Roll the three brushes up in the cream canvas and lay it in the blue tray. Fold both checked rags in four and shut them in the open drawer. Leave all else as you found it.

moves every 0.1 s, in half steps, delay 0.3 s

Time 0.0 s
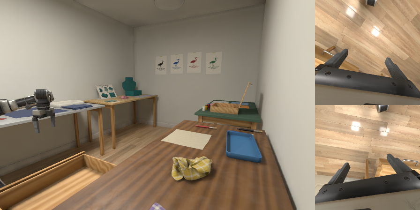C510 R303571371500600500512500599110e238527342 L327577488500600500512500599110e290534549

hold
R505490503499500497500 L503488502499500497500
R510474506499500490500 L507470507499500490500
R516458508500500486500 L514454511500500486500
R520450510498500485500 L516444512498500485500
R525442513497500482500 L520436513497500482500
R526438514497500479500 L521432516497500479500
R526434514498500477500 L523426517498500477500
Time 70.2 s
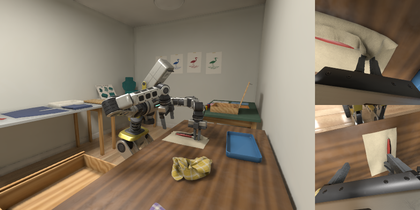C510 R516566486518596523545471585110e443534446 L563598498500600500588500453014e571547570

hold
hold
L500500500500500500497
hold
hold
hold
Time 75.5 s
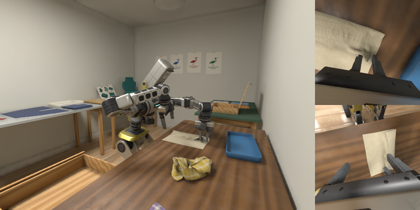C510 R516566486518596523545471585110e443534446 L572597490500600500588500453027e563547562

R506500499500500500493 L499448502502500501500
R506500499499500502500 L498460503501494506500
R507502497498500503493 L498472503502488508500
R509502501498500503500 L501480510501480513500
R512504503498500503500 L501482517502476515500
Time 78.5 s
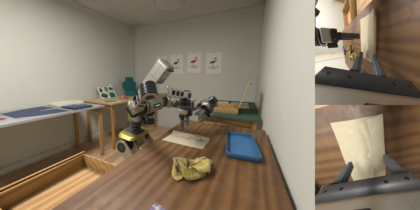C510 R546580506503600505547494588089e488514458 L577572530441553438543585531027e583565628

R516508512497500501500 L498502511486484515500
R513508513497500501500 L499502509487484513500
R513506513497500501500 L499504509489486514500
R512506510497500501500 L500504507490486512500
R509506508 L501504506491488511500
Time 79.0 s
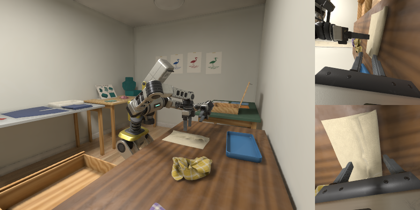C510 R550582509501600502547497588089e496513462 L577573534447534422524594525027e578572640

R507504504499500502500 L500502504496494507500
L499502502
L500500500500500500500
hold
R500500500500500500493
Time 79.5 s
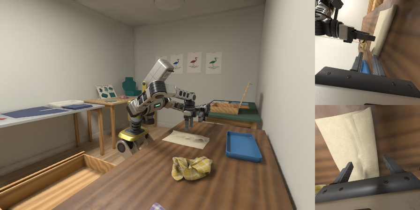C510 R553584512500600500547500588089e500514465 L577574536453522414511598519027e574576647

R500506504500502500500
R499516509500502500493
R501522510500502500500
R501526510500504500493
R500530507e508502505
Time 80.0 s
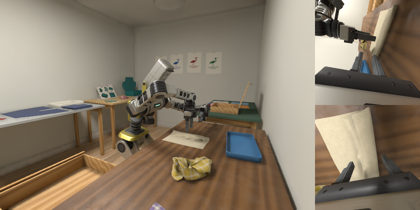C510 R553585513500600500548500588076e501514466 L577574536453522414511598519027e574576647

R498530503
R499528502
R500528500
R500526500
R500520500
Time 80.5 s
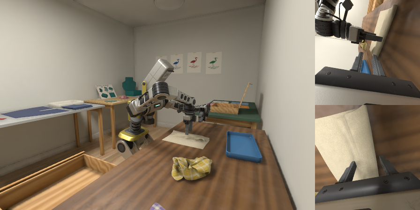C510 R553593515500600500549500587069e503515467 L577574536453522414511598519027e574576647

R500512500
hold
hold
hold
R500498500500500500496
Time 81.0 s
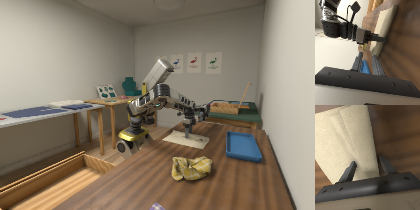C510 R553598515500600500549500587069e505518467 L577574536453522414511598519027e574576647

hold
R500500500500500500496
hold
R500500500500500500496
hold
R500500500500500500496
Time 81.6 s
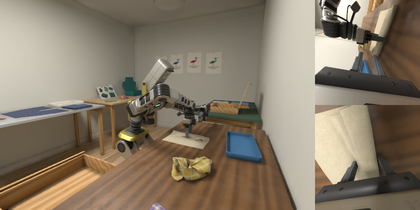C510 R553598515500600500549500587061e505518467 L577574536453522414511598519027e574576647

hold
R500500500500500500496
hold
R500500500500500500496
hold
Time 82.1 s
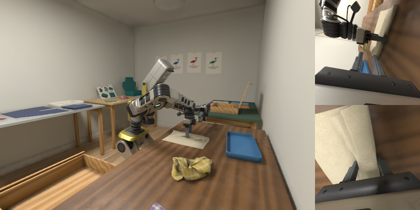C510 R553598515500600500549500587050e505518467 L577574536453522414511598519027e574576647

R500500500500500500496
hold
R500500500500500500496
hold
R500500500500500500496
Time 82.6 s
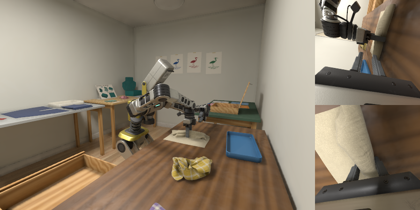C510 R553598515500600500549500587042e505518467 L577574536453522414511598519027e574576647

hold
R500500500500500500496
hold
R500500500500500500496
hold
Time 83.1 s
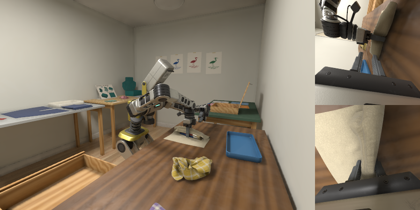C510 R553598515500600500549500587030e505518467 L577574536453522414511598519027e574576647

R500500500500500500496
hold
R500500500500500500496
hold
R500500500500500500496
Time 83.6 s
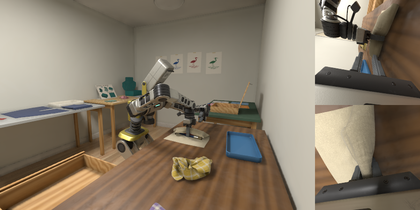C510 R553598515500600500549500587022e505518467 L577574536453522414511598519027e574576647

hold
R500500500500500500496
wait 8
R498492499505500496500 L500496500499500502522
R498482499510500492500 L498490499497500501500
R499474497513500491500 L498486499497500501500
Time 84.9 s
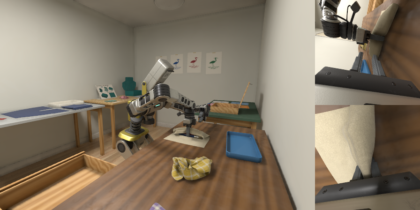C510 R553598515500600500549500587019e505518467 L577574536453522414511598519027e574576647

R499474497514500492500 L500486500
R498474496517500492500 L500486500499500502500
R498474496518500490500 L498486499496500502500
R498474496518500490500 L498486499
R497474493518500490500 L498486499497500501500
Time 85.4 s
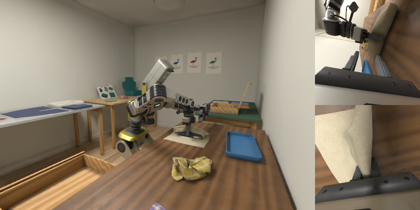C510 R553593514506599509549489586019e499518462 L577571535453521414510598518049e574575647

R497472493521500490500 L498484496497500501500
R497472493521498490500 L497486493496500502500
R497472493521498490500e458516476 L497486493e504494498
R496474495522500488500e457518478 L495486492496500502500e504492498
R496472495522500488500e457522478 L494486491e503498495
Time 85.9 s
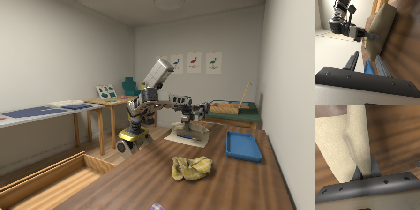C510 R552586513516595527547469583019e488522453 L576567535453518414509598515049e574575647

R498472496524498489500e461526480 L495488490497500501500
R499474497525498487500 L495486490496500502500
R501474498523500486500 L495488490496500502500
R500474500525500487500 L494488491496500502500
R499474502525500487500 L494490491
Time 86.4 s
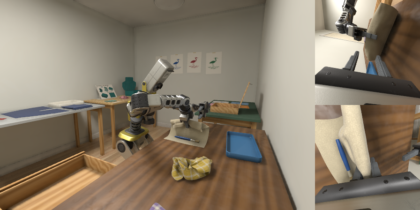C510 R551578511525585546541447574019e476528447 L575563533453514413507599512049e575575645

R502476501525500487500 L493490489496500502500
R502476501525500487500 L493490489
R502476501525500487500 L493490489496500502500
R501476503523500486500 L492490486
R501476503522500488500 L492490486496500502500
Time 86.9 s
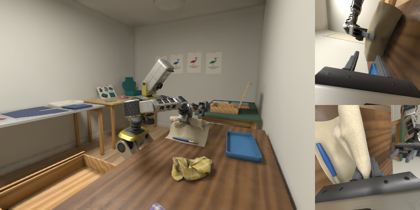C510 R551571511535568564533427560019e467536443 L573560530452510413505599509049e576575643

R501476503524500489500 L492490486
R502478501525500487500 L492492486497500501500
R500480500522500488500 L492494486496500502500
R500480500521500490500 L492494486
R502482501521500490500 L492494486497500501500
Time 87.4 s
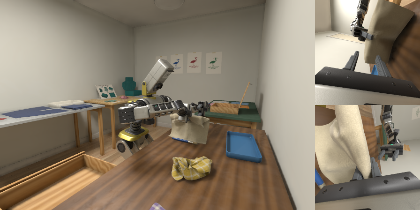C510 R552564512543547577523412541019e462543442 L571557526452507412503600506049e577576640

R502484501521500490500e493516500 L492494486497500501500
R500484500521500490500e491514499 L492494486496500502500
R500484500519500488500e493518500 L491494487
R499486502518500490500e496528500 L491496487497500501500e502502494
R499488502517500492500e497530501 L494496487e503498492
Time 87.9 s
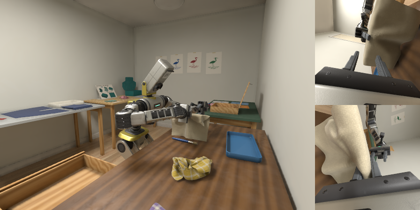C510 R552559512547525585512403522019e458549442 L569556522452504412502600503049e578577636

R500490500514500492500e499526502 L494496487499500502500
R500490500514498492500e499530502 L493498489499500502500
R500492500511500493500e502532504 L495498490
R500496500507500497500e499518502
R499498502503500499500
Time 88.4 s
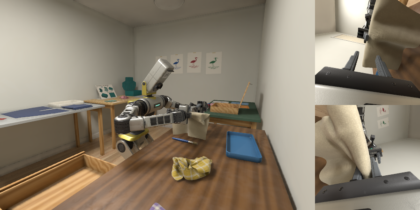C510 R552555512548506587503400506019e457556442 L567554518452501412501600501049e578577633

hold
R500500500
hold
hold
hold
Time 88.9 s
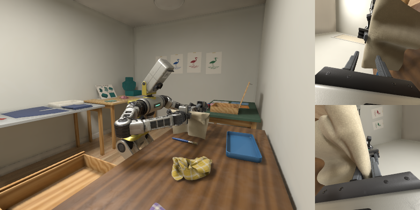C510 R552554512548500588500400500019e457560442 L566554517452501412500600500049e579577632

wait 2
R499504497493500503500 L501498506
R497506493487500506500 L505496510504500498500
R496506491486500508500e500492500 L508496514508498495500
R495508492485500509500 L509496515508498495500
R497510493482500510500 L509496515508500495500
R497512493480500509500 L510498518508500495500
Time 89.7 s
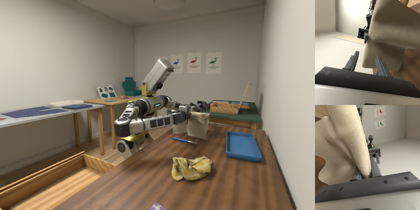C510 R552555511548505588502400504019e456558442 L567554518452502412501600502049e579576633

R499512494480500509500 L510498521509500496500
R498514496479500510500 L510498521509500496500
R499514497478500512500 L512498522510500495500
R499516497478498512500 L513498525510500495500
R499516497476498511500 L514500526511500493500
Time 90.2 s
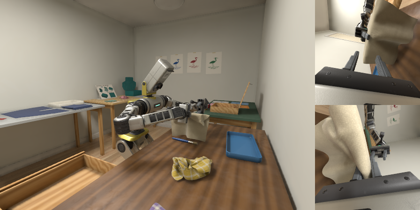C510 R551558509547524585511403521019e457555442 L569553523453511412505599510049e579571637

R498516499475500513500 L514500526511500493500
R499518502475500513500 L515502529514500492500
R501520506475500513500 L516502531514500492500
R505520510474500514500 L516504534517500492500
R509522513474500514500 L517504537517500492500
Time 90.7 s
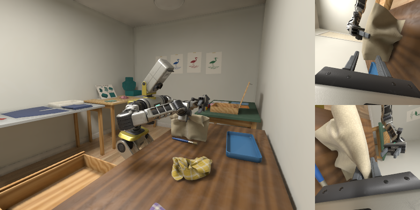C510 R550562509542547577522412542019e461550442 L573553530454523414511597520049e579566642

R509524515473500513500 L518504535517500492500e496472517
R508524517473500513500e543464511 L518504535515500491500
R508524517473500513500e548466514 L518504535516500489500
R510526518474500514500e553472517 L517504532518500490500
R510530521474500514500 L517504530518500490500
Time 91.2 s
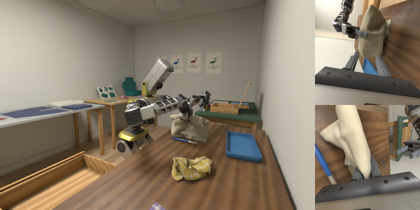C510 R552568512534570563533429562019e471544443 L578554539457539419518592535049e578560646

R512532522473500513500 L516506531517500492500
R511532524473500513500 L516506531517500492500
R513532525474500514500 L517506530518500490500
R513532525475500513500 L515506529518500490500
R511532524475500513500 L513506527517500492500
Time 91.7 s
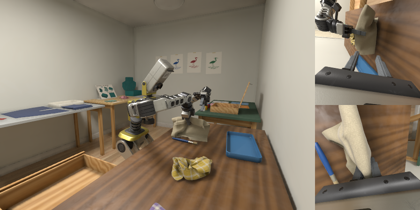C510 R555576517523588542541452577019e487535448 L583555548461556426526583549049e578555649

R512528522475500513500 L514506526517500492500
R510526521475500513500 L513506525516500494500
R510526521476500511500 L511506524514502492500
R510524521477500509500e543484551 L512506522511502493500
R510522518479500510500e541486555 L512506519511500493500
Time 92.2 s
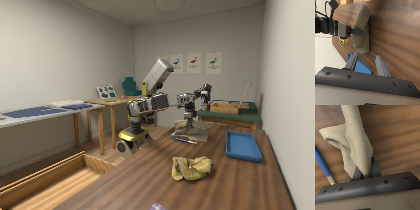C510 R558585524510598519546478586019e504530460 L587556556467570437533571562049e578551649

R510520518479500510500 L510506521513500494500
R510520518479500510500 L510506521513500494500
R508520517482500510500 L512508519511500493500
R508518517483500508500 L510508518510500495500
R509516515483500508500 L510510518510500495500
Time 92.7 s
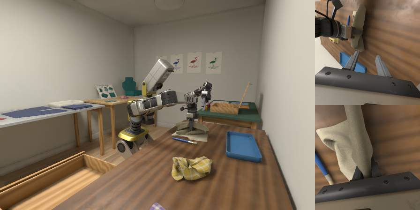C510 R561591529499600498547502588019e517526475 L591558563471579447538561570049e578549649

R508516514486500508500 L510510518510500495500
R506514513489500507500 L506510516509500494500
R505508508492500505500 L504506509
hold
hold
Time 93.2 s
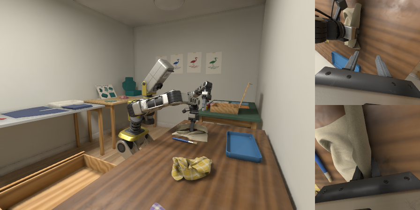C510 R564596533490598481546521586019e525528488 L594561568476586455541551576049e578548649

hold
hold
hold
R501498503500500500527
R501500506
hold
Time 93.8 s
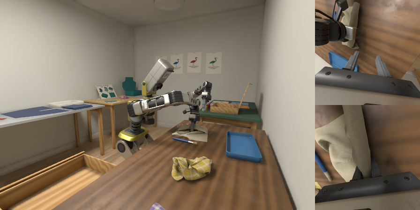C510 R564598534488597478546525585019e527529491 L594561569477587457542549577049e577548649

hold
hold
hold
hold
hold
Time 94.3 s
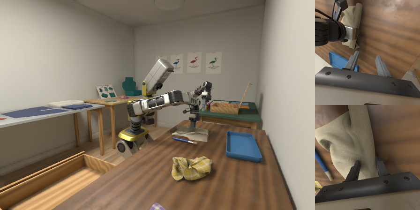C510 R564597534488597478546525585044e527528492 L594561569477587457542549577049e577548649

R502490511504500498522
R503474514507500497500
R504460509507500497500
R503454507507500497500
R499450502508500495500
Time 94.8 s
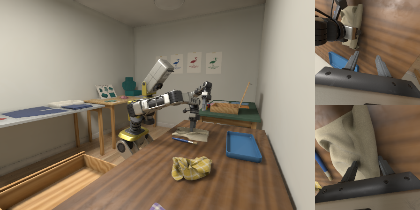C510 R565595536489597479546523586066e527528492 L594561569477587457542549577049e577548649

R496446500510500495500
R488444492513500494500
R484444488514500492500e468472461
R477450483513500494500
R474454481510500495500
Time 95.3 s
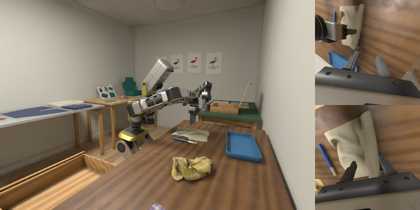C510 R564581537493599487547514587066e523523489 L594561569477587457542549577049e577548649

R472462477507500497500
R467466474504500498500
R463472472503500499500
R463474469503500499500
R461480468503500499500
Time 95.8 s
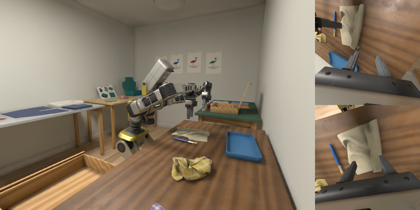C510 R557569531499600497547503588066e514517477 L594561569477587457542549577049e577548649

R460484470503500499500
R463490472e463496469
R471494475503500499500e467496474
R484496485
hold
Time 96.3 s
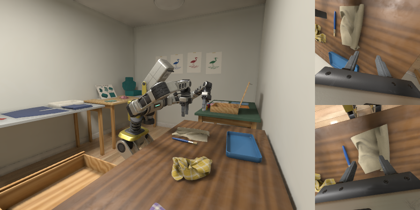C510 R546563523500600500547500588066e504515467 L594561569477587457542549577049e577548649

hold
hold
R496510476499502502496
R493518451499504502500
R490526437500504500496
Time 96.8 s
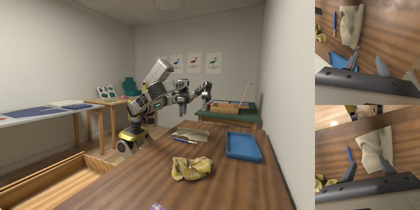C510 R543562520501600501547499588066e499515463 L594561569477587457542549577049e577548649

R491532435498504499500
R491538435498504499496
R492546438499504502500
R495550445499506502496
R498554454e474524481
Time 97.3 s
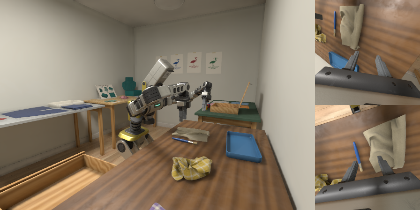C510 R541568506500600500550500586054e492520456 L594561569477587457542549577049e577548649

R500558467498504499496
R501558477498506499500
R502560485500504500496
R504560490
R502556494500500500497
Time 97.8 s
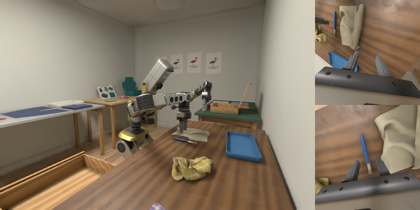C510 R540583493500600499554500584046e484529449 L594561569477587457542549577049e577548649

R501548498
R500528500
R500508500
hold
hold
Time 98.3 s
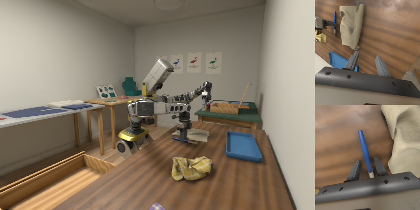C510 R541598491500600500555500584039e484536447 L594561569477587457542549577049e577548649

R500500500500500500495
hold
R500500500500500500495
hold
R500500500500500500495
hold
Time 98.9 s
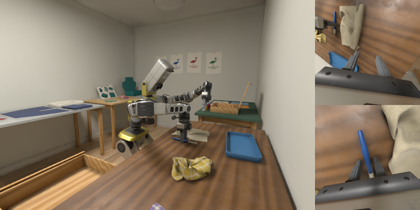C510 R541599491500600500555500584034e484537447 L594561569477587457542549577049e577548649

R500500500500500500495
hold
R500498500500500500495
hold
R500500500500500500495
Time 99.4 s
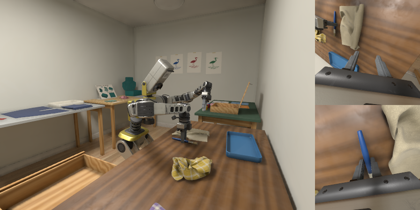C510 R541599491500600500555500584019e484537447 L594561569477587457542549577049e577548649

hold
R500500500500500500495
hold
hold
R500500500500500500504
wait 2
R502480501
R504462505
R506456509e505474508
R507462511
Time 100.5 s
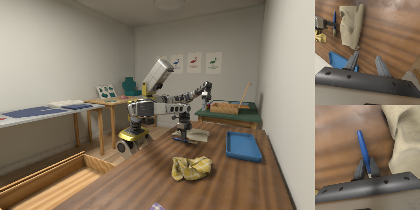C510 R541599491500600500555500584016e484537447 L594561569477587457542549577049e577548649

R510476521500498500500
R515492529500496500500
R521500542500496500500
R527500555500496500500
R533500564500496500500
